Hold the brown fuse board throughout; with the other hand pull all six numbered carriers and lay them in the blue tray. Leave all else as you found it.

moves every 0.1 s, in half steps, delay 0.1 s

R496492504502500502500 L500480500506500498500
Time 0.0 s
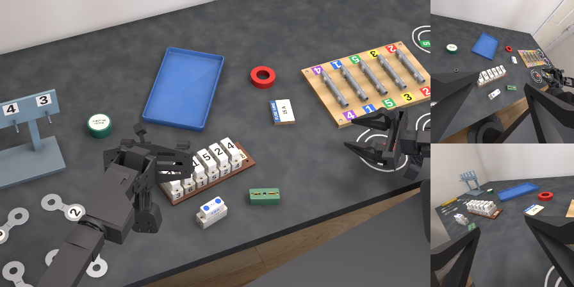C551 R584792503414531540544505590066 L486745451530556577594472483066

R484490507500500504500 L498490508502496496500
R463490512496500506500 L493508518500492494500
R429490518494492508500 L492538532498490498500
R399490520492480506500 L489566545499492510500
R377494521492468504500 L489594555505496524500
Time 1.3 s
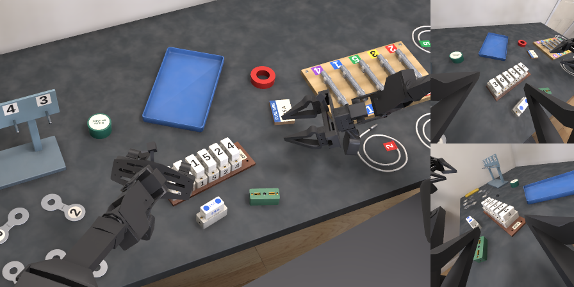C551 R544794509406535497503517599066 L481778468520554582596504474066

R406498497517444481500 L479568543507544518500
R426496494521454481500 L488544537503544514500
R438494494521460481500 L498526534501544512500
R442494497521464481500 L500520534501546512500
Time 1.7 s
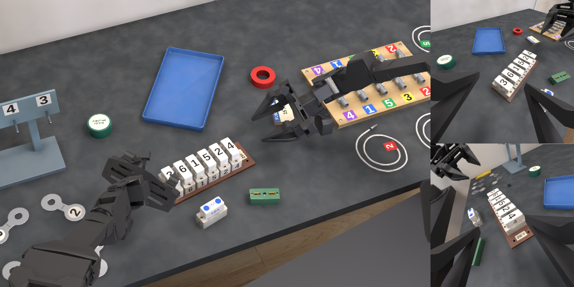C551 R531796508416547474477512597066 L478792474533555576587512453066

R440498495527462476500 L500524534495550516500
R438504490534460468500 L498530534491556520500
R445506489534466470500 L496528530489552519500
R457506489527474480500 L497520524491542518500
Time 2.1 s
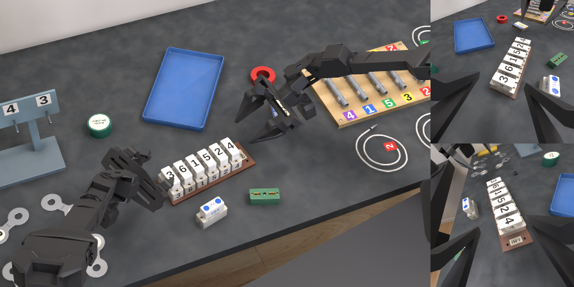C551 R522799508431564465460506591066 L479799478548562562570515430066

R472502494517484491500 L499508520497526512500
R482496501 L503496516502514508500
R486490503 L503488516
R488486503 L503482514
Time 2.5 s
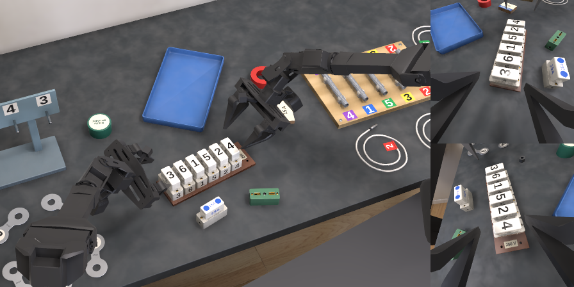C551 R519802506440572465452502588066 L478804479552569551558515420066

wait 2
R488480501
hold
L505478512
R494482504504500504500 L508488508504502498500
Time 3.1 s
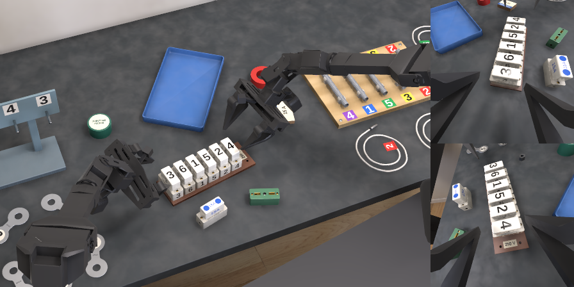C551 R519803506440572465452502588066 L478805479552569550557516420066

R500482506 L514500505
R504482508504502504500 L519506511504502496500
R507482512506502504500 L523508517504502494500
R509480517 L525506519
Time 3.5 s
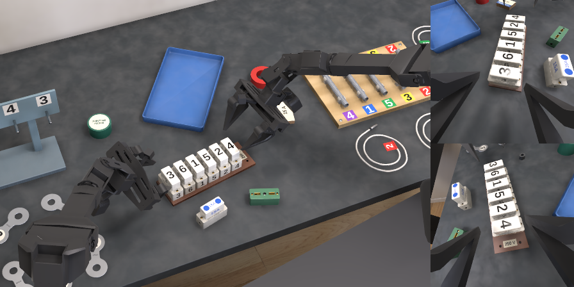C551 R520804506441573466452502588066 L480809480553569549557514419066

R509476519508502504500 L521500521
R507474518 L521504511
R505474516508502504500 L524512501506500500500
R501478512 L518512503506498502500
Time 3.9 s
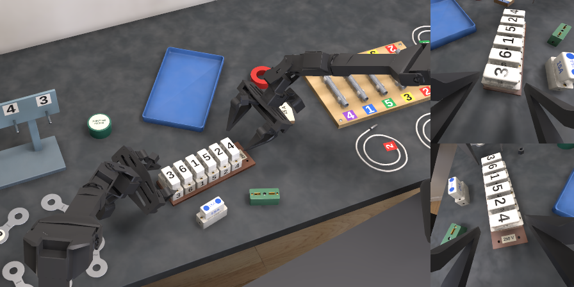C551 R521805508441574467452502588066 L482811481554568550557515419066

R500486508506502504500 L510510509506498500500
R498490506506502504500 L497500520504498498500
R496492502 L488492529500500496500
R494494500504500502500 L488486531493500490500
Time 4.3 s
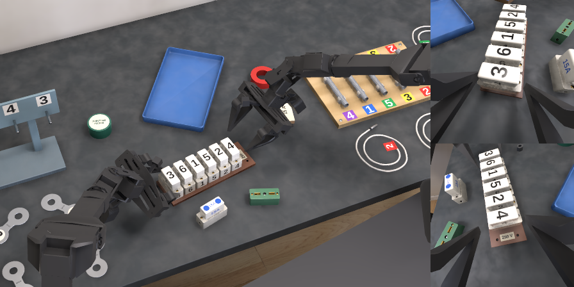C551 R522807508441574469453500588066 L483815481553568550557514419066

R494494498502500502500 L488482529485500485500
R492494496 L491488520483500483500
R492496494 L493496512485502485500
L496508506491500489500
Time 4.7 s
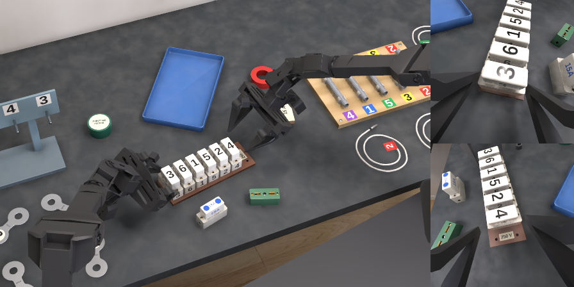C551 R522808508441575469454500589066 L483816483559569542557500418066

R492494494 L498520500494500494500
L498536494494500500500
R492494494 L497550484492502504500
L497558478492504506500
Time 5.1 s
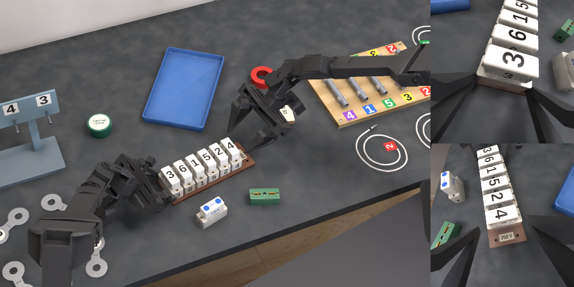C551 R522808508441575469454500589066 L482820482561569539558496418066

L496568472490504507491
L496570470488504507500
L496572470
hold
hold
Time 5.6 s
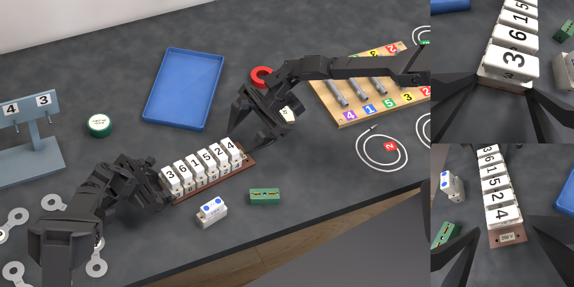C551 R522809508441575469454500589066 L482820482561569540558496418065

L496572470487504509490
hold
hold
R478496497502500506500
R464500496502500508500
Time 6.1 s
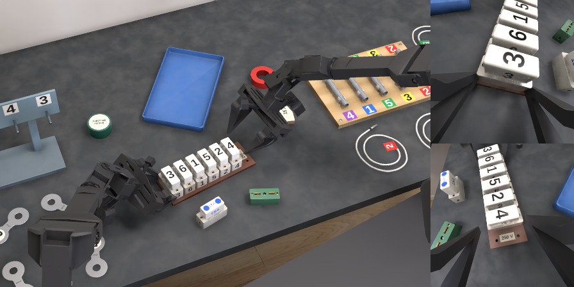C551 R521810508441575469454501589066 L482820482561569540558496419065

R458502494
R460498494
R468494496
R476490499502498508476
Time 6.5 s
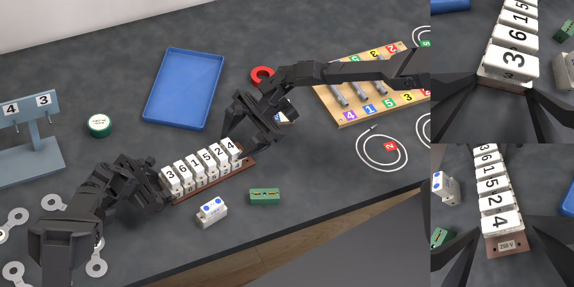C551 R518813507440574469454500589066 L482820482561569540558496419065

hold
hold
R484480503504500506500
R484478503502502504500
R482460507488506501500
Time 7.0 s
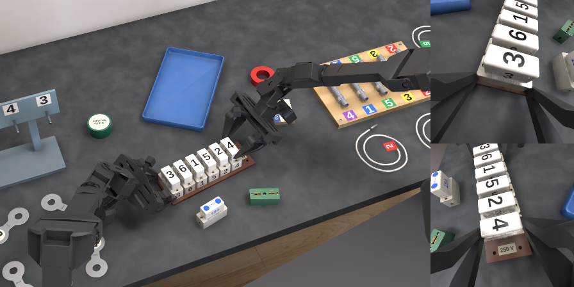C551 R517813507440573468453500589049 L482820482561569540558496419065

R479444511480508501490
R482434507509502517500
R488432503540496532500
R484434507515502519500
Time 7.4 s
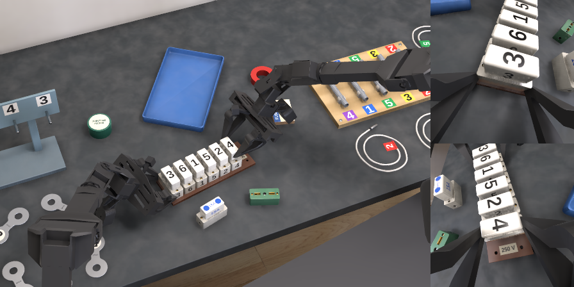C551 R517813507441573466454504589049 L482820482561569540558496419065

R481438509476508499500
R484434505496502508500
R488440503533494526500
R486448507513500517500
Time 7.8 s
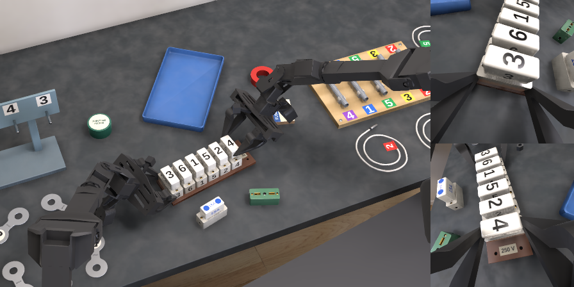C551 R517811506440573466454503589049 L482820482561569540558496419065

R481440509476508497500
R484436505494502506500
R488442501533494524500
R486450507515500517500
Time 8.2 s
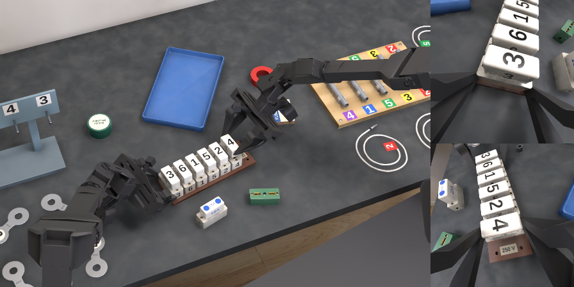C551 R517810507440572466454503589049 L482820482561569540558496419065

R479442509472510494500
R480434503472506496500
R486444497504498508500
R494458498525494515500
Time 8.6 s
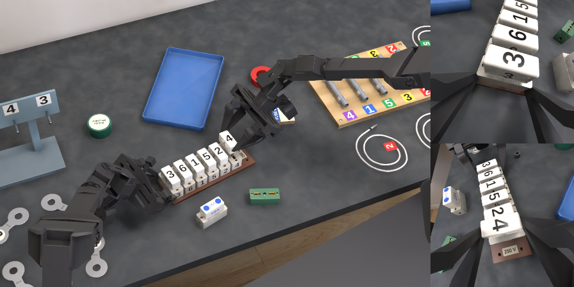C551 R516806506439571464456509590050 L482820482561569540558496419065

R494458496523496515500
hold
hold
R487446515517492517500
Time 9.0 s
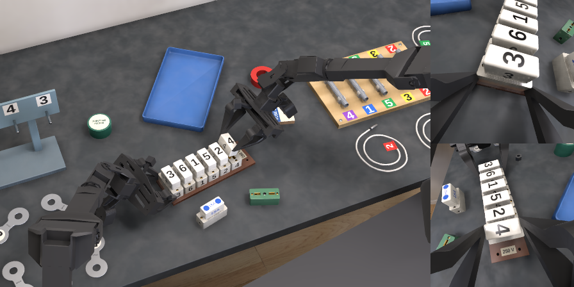C551 R516806506438572469455499589049 L482820482561569540558496419065

R482436531533482524500
R475442553556464533500
R468450574576452540500
R463458592592442543500
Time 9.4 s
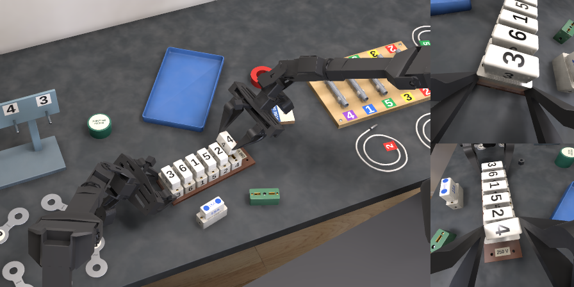C551 R515804509435571473443479579049 L482820482561569540558496419065

R460468600600440542500
R458474602604438536500
R456474604608438532500
R454476606611440526500
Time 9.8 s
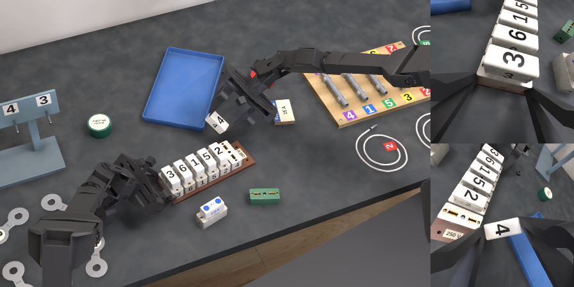C551 R510803523428568486431434529049 L482820482561569540558496419065

R452478607613440523500
R452480607613442517500
R452484607613444513500
R452490607616444507500
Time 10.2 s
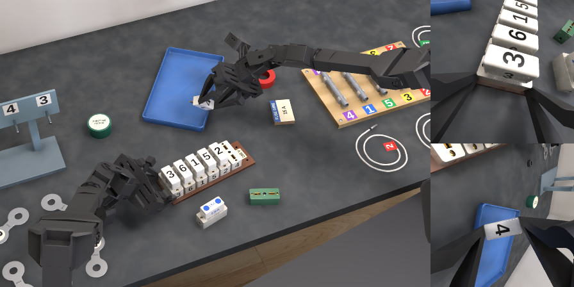C551 R503804538424565500440431460049 L482820482561569540558496419065

R450496607614446503500
R452510605608452496500
R456522600598458496500
R465528580572472496500
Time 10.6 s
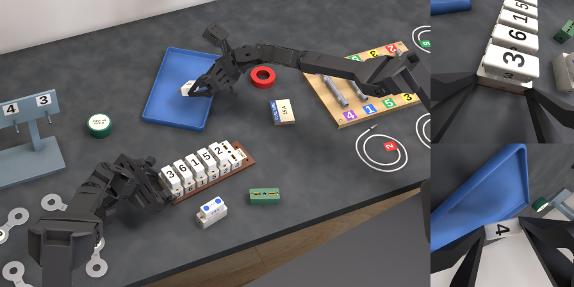C551 R496810552423562515461473412049 L482820482561569540558496419065

R475526559544484501500
R484510541
R488496527
hold
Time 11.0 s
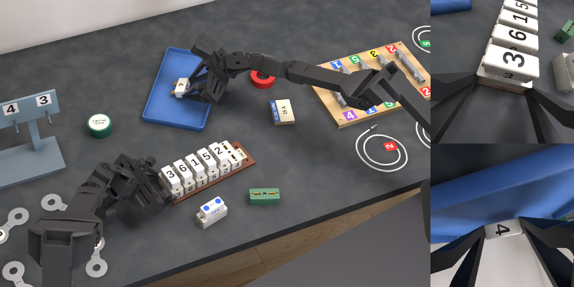C551 R493819559423561520471495404049 L482820482561569540558496419065

hold
hold
R495474514
hold
R495474514504502504510
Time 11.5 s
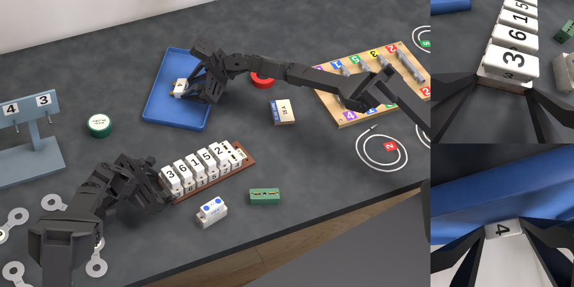C551 R492819560423560521471496404049 L482820482561569540558496419065

R497472512504502506509
R497462510
R502428506
R510390501502502508508
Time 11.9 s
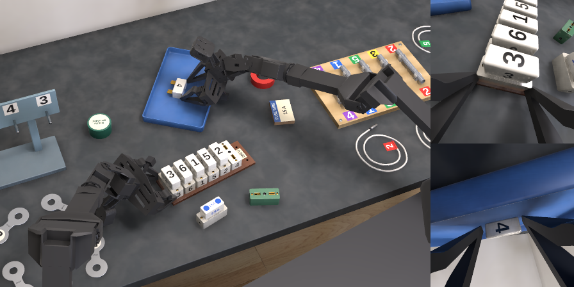C551 R493820560423561520471495405061 L482820482561569540558496419065

R521354483485510513500
R530328466465520518500
R539336448439532521500
R546362433421540517500
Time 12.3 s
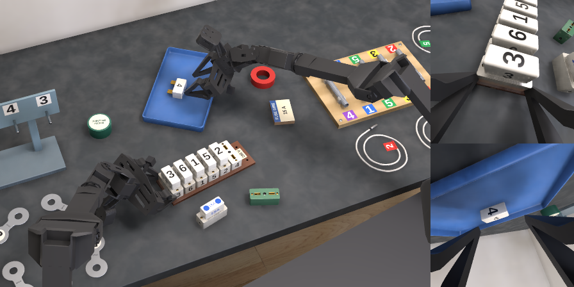C551 R497806554422561516463476410066 L482820482561569540558496419065

R547390423407546515500
R545410416401548510500
R541422412399550506500
R537432410400552500500
